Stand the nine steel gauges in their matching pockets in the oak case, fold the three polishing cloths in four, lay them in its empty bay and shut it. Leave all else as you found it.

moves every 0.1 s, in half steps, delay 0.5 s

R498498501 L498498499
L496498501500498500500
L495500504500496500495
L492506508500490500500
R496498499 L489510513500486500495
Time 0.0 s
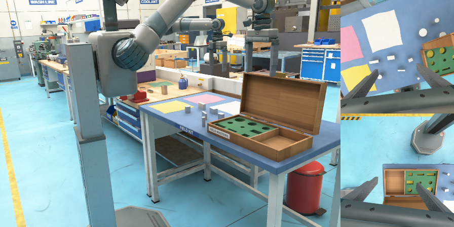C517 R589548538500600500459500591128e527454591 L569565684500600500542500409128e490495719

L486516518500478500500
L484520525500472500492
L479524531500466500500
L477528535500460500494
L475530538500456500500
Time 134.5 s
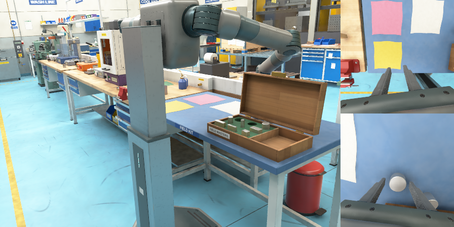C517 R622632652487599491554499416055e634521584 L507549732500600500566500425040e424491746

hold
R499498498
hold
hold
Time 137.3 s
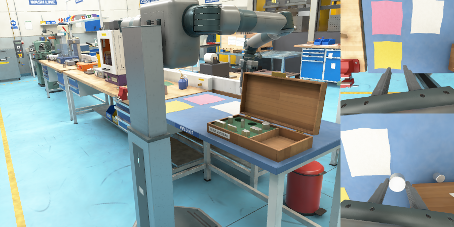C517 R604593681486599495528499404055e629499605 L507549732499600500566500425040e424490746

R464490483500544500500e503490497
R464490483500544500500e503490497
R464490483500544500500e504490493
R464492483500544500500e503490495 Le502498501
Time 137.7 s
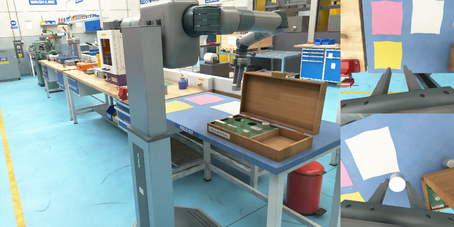C517 R595591685485599499505499400055e628498607 L507549732500600500566500425040e424490746

R464490481501544502500e504488493
R464492481501544502500 Le504504501
R464490481501544502500
R466490482498544501500
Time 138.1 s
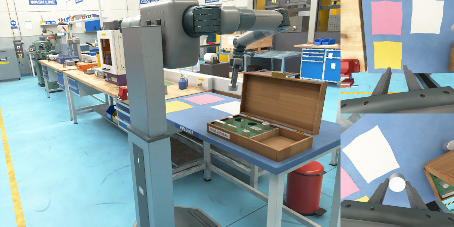C517 R591591683485599502485499401055e629496606 L507549732500600500566500425040e424491746

R466490482498544501500
R466490482498544501500e497486505
R464492481500544500500e497486505
R464490481500544500500e497486505
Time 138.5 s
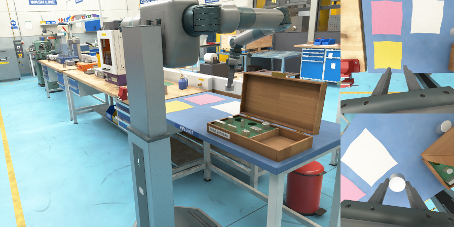C517 R585590680486599505462499408055e630494604 L507549732500600500566500425040e424490746

R466490480500544500500e497490505
R468490480500544500500e497496505
R469492479500544500500e497496505
R471494477501544502500e499498502
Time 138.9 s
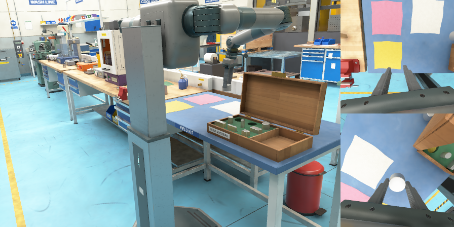C517 R580590678487599508441499419055e629492604 L507549732500600500566500425040e424490746

R474496474501544502500e500500500
R478498473500544500500e500502500
R481500470500544500500e500506500
R483500469500544500500e500506500
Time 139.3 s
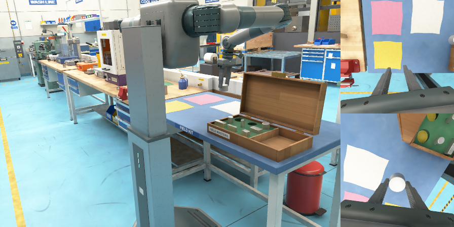C517 R575589676490599511424499435055e629491605 L507549732500600500566500425040e424490746

R485500469500544500500e501508498
R485500467500544500500e503510495
R485500467500544500500e501510498
R487498466500544500500e501510498
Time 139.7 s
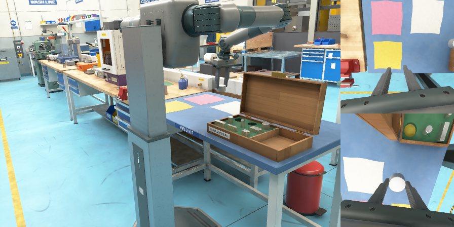C517 R571590672493599513409499458055e629491605 L507549732499600500566500425040e424490746

R485500467501544502500e499514498
R487500466501544502500
R487500468500544500500
R487500466500544500500
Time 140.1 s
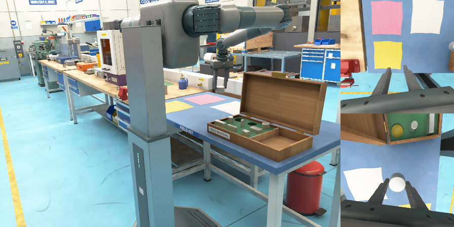C517 R569591668497599514402499480055e629493604 L507549732500600500566500425040e424490746

R485500467500544500500
R485500467500544500500
R485502467500546500500
R487502466500544500500
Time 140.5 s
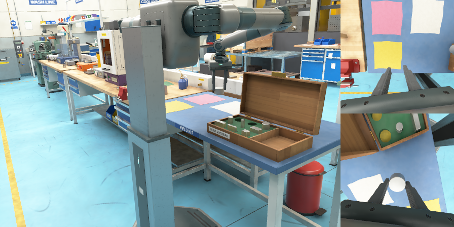C517 R567591664499599515400499501055e630495604 L507548732500600500566500425040e424490746

R487500466500544500500
R487500466500544500500
R493502460500544500500e499524496
R502504456502544499500e503526487
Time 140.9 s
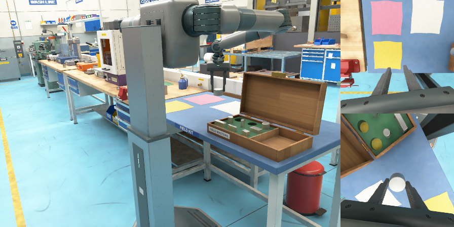C517 R565592659503599514403499525055e629499604 L507549732500600500566500425040e424490746

R521508442502544499500e515522465
R541512431500544500500e531522438
R563514419500540500500e540518412
R578516412500536500500e546510394
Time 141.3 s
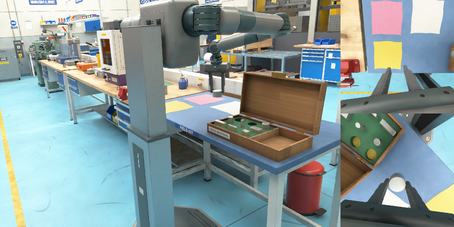C517 R563593654507599513413499550055e629504604 L507549732500600500566500425040e424490746

R585518410500534500500e546506382
R588520412500532500500e541504377
R584532419500528500500e533512379
R577548431499524498500e524522392
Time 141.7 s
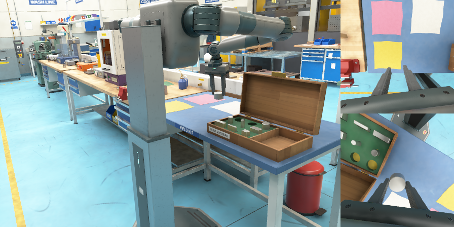C517 R567595646509599512425499567055e633507596 L507549732500600500566500425040e424490746

R560564453499516498500e510536423
R541574474e500544454
R522572490500504500500e492546479
R512562497e492538492
